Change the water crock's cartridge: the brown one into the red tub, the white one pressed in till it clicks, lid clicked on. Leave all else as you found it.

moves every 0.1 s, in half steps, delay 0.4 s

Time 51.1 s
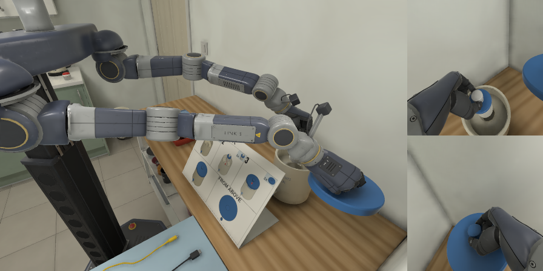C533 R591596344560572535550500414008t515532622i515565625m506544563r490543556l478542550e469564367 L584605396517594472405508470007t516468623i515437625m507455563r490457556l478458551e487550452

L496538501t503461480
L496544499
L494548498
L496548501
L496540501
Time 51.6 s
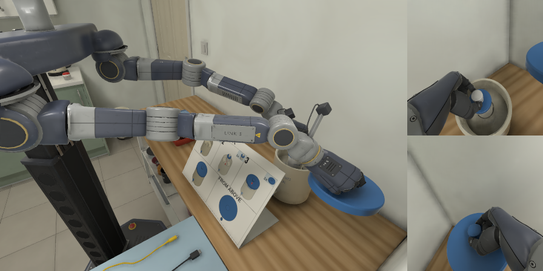C533 R590596343560572535550500414008t515532622i515565625m506544563r490543556l478542550e469564367 L584615397517594471405508470007t516468623i515437625m507455563r490457556l478458551e487556451

L496532501
L496526501
L493528502
L493540502e499516477
L495550503t507460478i510547472
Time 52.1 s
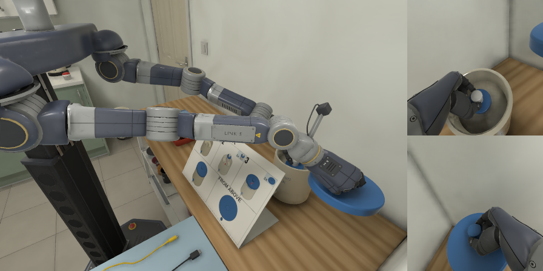C533 R591596343560572535550500414008t515532622i515565625m506544563r490543556l478542550e469564367 L584627396517594471405508470007t513468623i515437625m507455563r490457556l478458551e486562447

R504504499 L497548503
hold
hold
hold
L497532503
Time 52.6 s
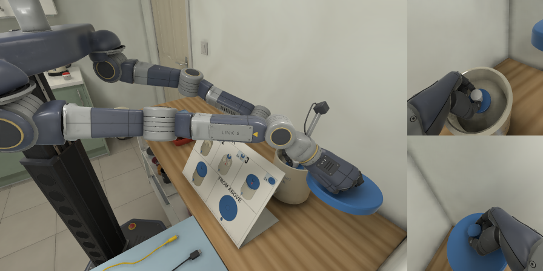C533 R589595343560572535550500414008t515532622i515565625m506544563r490543556l478542550e469564367 L583628396519594470405510471006t515466622i516435625m507455563r490457556l478458551e485563444

L497516503
L499502502
Rt509538480 L497492501
L497490503
hold
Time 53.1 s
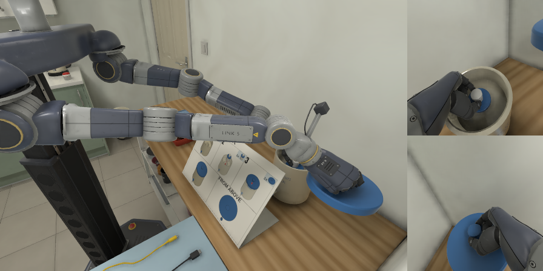C533 R590596343560572535550500414008t515532622i515565625m506544563r490543556l478542550e469564366 L583628396518594471405509471006t515466622i516435625m507455563r490457556l478458551e486563445

hold
hold
hold
L497494503t505470486i507539481
L497496503t502489496i502514496
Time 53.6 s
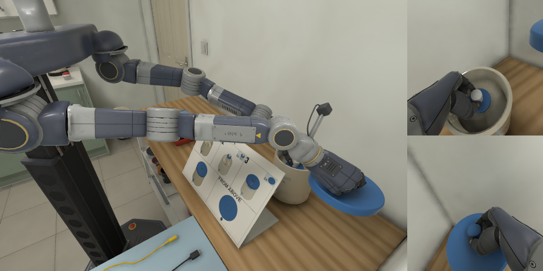C533 R591596343560572535550500414008t516532622i515565624m506544563r490543556l478542550e469564367 L583628396517594471405508470006t514466622i515435625m507455563r490457556l478458551e486562447

Lt500501500i500499500
L496498501t500501500i500497500
Lt500502500i500496500
L496494501t500502500i500496500
L496476501t500514501i500489500m500501505r500500503l501502502
L496450501t500517501i499489500m499501506r500501504l500501503
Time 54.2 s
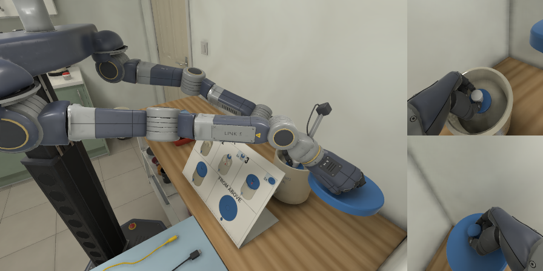C533 R591596343560572535550500414008t516532622i515565624m506544563r490543556l478542550e469564367 L584628396517594471405508470010t514469623i515433625m507455563r490457556l478458551e486562447

L496424501t501514501i500492500m499500507r500502507l501502505e505460516
L492408504500498500500t501506501m500500506l500501503e506450519
L486408523497492497500m500500505r500499503l501502503
L477418545491486495500r500500502l501501503
L471444570485480493500r500500502
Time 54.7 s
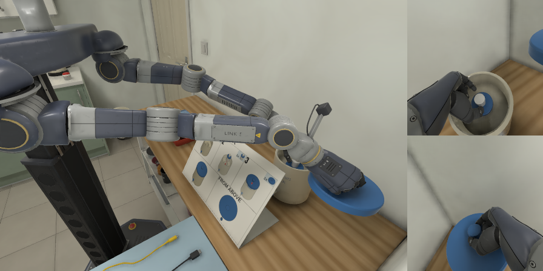C533 R591596344560572535550500414008t516532622i515565624m506544563r490543556l478542550e469564367 L584618397517594471405508470032t514485624i515421625m506456569r490459561l478460554e487557450

L467468584483474493500e472490588
L463484589482472492500r500501501l500500501e466496586
L463490589482472492500e465502577
L463492589482472492500e460508573
R496496501500498500500 L464488585482472492500
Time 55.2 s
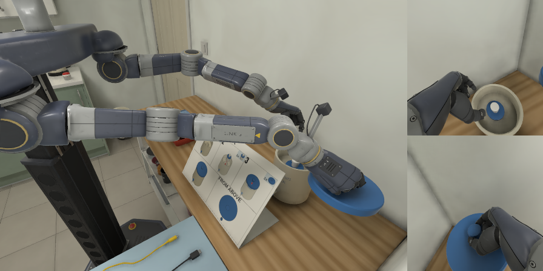C533 R590596344560572535550500414008t516532622i515565624m506544563r490543556l478542550e469564367 L579599411527590467411510455034t515487625i515420626m506456574r490459565l479461559e483548470

R495500522500492500500 L463490587482472492500
R497500547501482498500e498490506 L464488585482472492500e451516555
R498506573500474500500e498488508 L464490585483472493500e450514549
R498508585500470500500e500490506 L466490579485474493500e451516541
R497508575500472500500 L471494562487480494500e463518530
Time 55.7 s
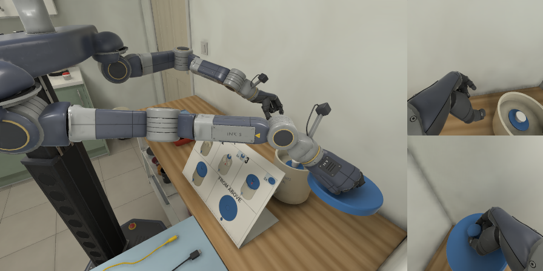C533 R590596346559572537553500415008t516532622i515565624m506544563r490543556l478542550e469565368 L570596435544581461428506431034t515487625i515420626m506456574r490460566l479462559e470550491

R497502549500480500500 L482494543491486495500e475510519
R496500524500490500500 L489496520
Rt507538481
L497498497500500500500
L497498497
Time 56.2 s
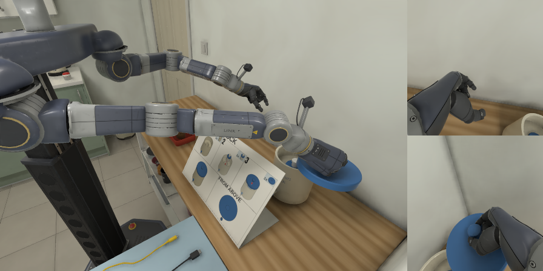C533 R590598366549572549571500430008t516532622i515565624m506544563r490543556l478542550e468562370 L563594455557572462444500417034t515487625i515420626m506456574r490460566l479462559e458553502

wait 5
L499498497
R496498494 L499498496
hold
hold
hold
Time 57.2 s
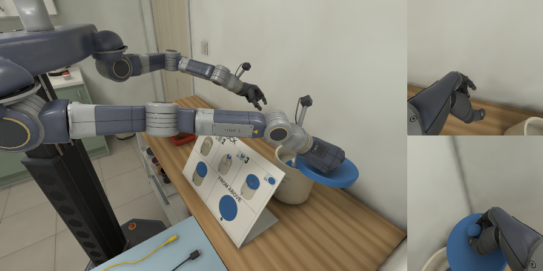C533 R591598367548572550572500431008t516531622i515565624m506544563r490543556l478542550e468562371 L563594455558572462445500417034t515487625i515420626m506456574r490460566l479462559e458553503

R491500522503500499500
R485504548504500495500
R480506574504500495500
R477506589506500494500
R476508595506500494500
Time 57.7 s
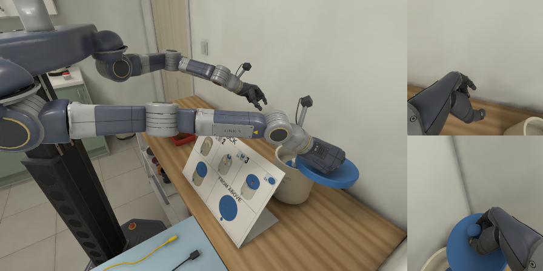C533 R590598367548572550572500431008t516532622i515565624m506544563r490543556l478542550e468563371 L563594455558572462445500417034t515487625i515420626m506456574r490460566l479462559e458553502

R477510585506500494500
R482522557
R489538528503500499500
R496538507 L499498497
R497534497
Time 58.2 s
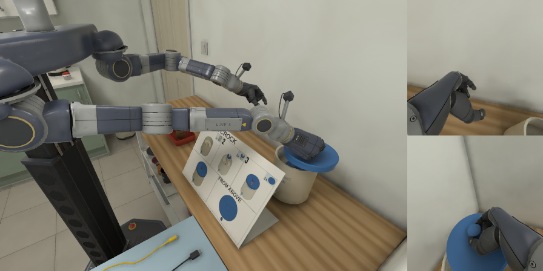C533 R586601390552567553572499431008t516531622i515565624m506544563r490543556l478542550e460568380 L563594455558572462445500417034t515487625i515420626m506456574r490460566l479462559e458554502

R495528496
R494526498
R495526496t506538481i511452472
R495526496
R497538497
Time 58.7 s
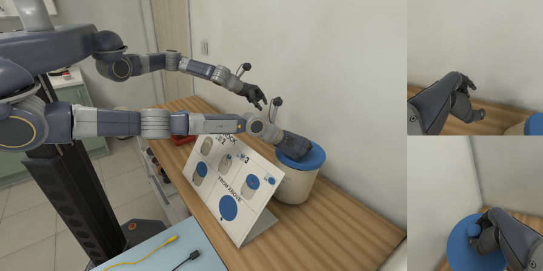C533 R585611396552566554572500431008t516532622i515565624m506544563r490543556l478542550e460572378 L563594455558572462445500417034t515487625i515420626m506456574r490460566l479462559e458554502

R497548497
R497548497t504541478
hold
hold
hold
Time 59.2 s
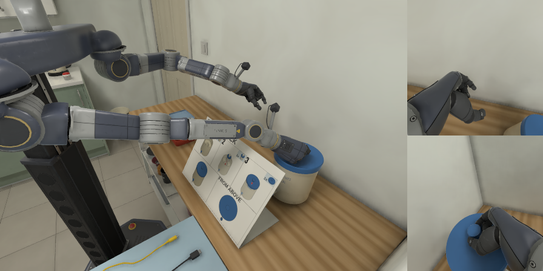C533 R584614396554564554572498431008t517531623i516564624m506544563r490543556l479542550e462574374 L562593455558572462445500417034t515487625i515420626m506456574r490460566l479462559e458554502

R499530497
R497514497e494498513
R497500497e493494517
R497488497e496490511
R497486495502500501500e501492504
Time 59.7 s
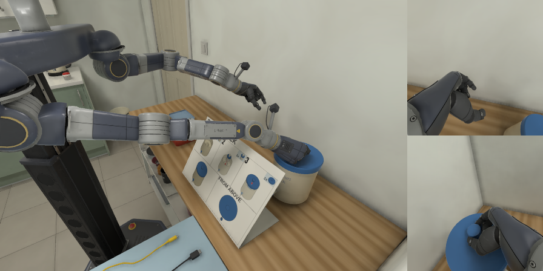C533 R584614396554565554572497431008t518531623i516564624m506544563r490543556l479542550e462574374 L562593455558572462445500417034t515487625i515420626m506456574r490460566l479462559e458554502

hold
hold
hold
hold
R497490495t504532486i507462482
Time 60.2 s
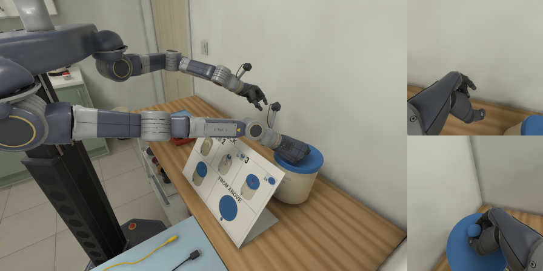C533 R584613396553566554572499430008t516531623i515564624m506544563r490543556l478542550e460573378 L563594455558572462445500417034t515487625i515420626m506456574r490460566l479462559e458554502

Rt501511497i502486497
R497492495t500499500i500501500
Rt500499500i500502500
Rt500499500i500503500
R495492496t501498500i500503500
R487482487t501487500i500513500m500499505r500498503l500498504
R476468477t502477500i501524500m500500506r500499503l501497504
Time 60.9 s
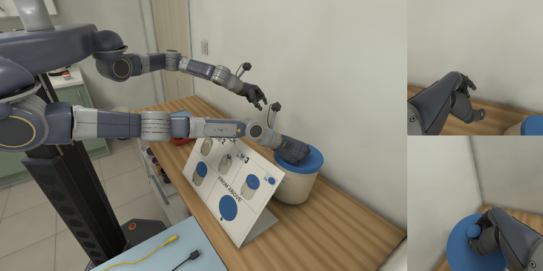C533 R585613396553565554572500430012t515528623i515566625m506544563r490543556l478542550e460573378 L563594455558572462445500417034t515487625i515420626m506456574r490460566l479462559e458553502

R463456465499502502500t501478500m500500506r500498506l500499504
R455448456t500490500i500508500m500500506r500499503l500500502
R454444447496504505500t499500500i499498500l500500502
R455446443494506506500m500500503r500500502e480484529
R457450444494508506500i500498500m500500502r500500503l500500502
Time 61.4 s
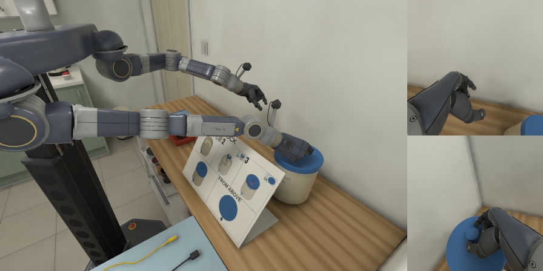C533 R582608393553565554572499430040t516510624i515586625m506544568r490542559l478540554e455572384 L563594455558572462445500417034t515487625i515420626m506456574r490460566l479462559e458553502

R460454447496508507500r500500502
R467462458496506507500r500500502l500500502
R476476469496506505500
R488488484
R496494494r500499501l501500501
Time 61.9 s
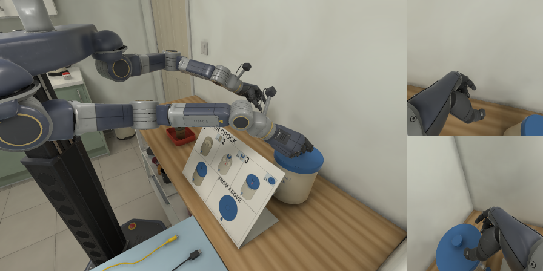C533 R571593378553569548568500426045t515506624i515588625m506544574r490541564l478540557e449569393 L563594455558572462445500417034t515487625i515420626m506456574r490460566l479462559e458554502

hold
hold
Rl500499501
hold
hold
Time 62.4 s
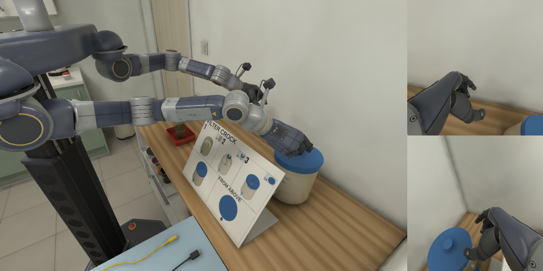C533 R567589373553572545565500424045t515506624i515587625m506544574r490540566l478539560e448568393 L563594455558572462445500417034t515487625i515420626m506456574r490460566l479462559e458554502

hold
hold
R498500499
hold
hold
R499498497
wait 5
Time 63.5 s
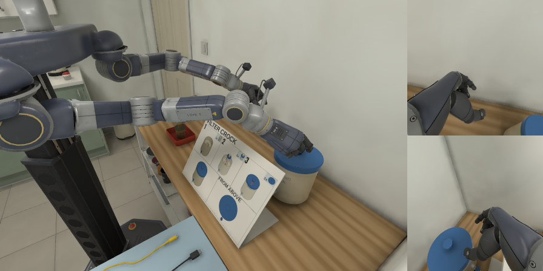C533 R567589373553572545565500424045t515506624i515587625m506544574r490540566l478539560e448568393 L563594455558572462445500417034t515487625i515420626m506456574r490460566l479462559e458554502

hold
hold
hold
hold
hold
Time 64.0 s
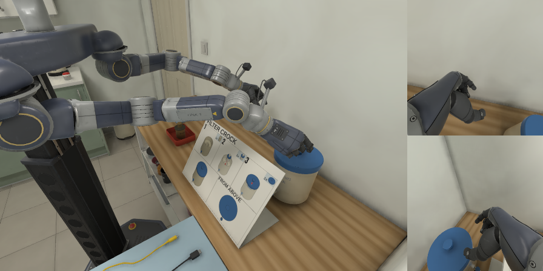C533 R567589373553572545565500424045t515506624i515587625m506544574r490540566l478539560e448568393 L563594455558572462445500417034t515487625i515420626m506456574r490460566l479462559e458554502

done
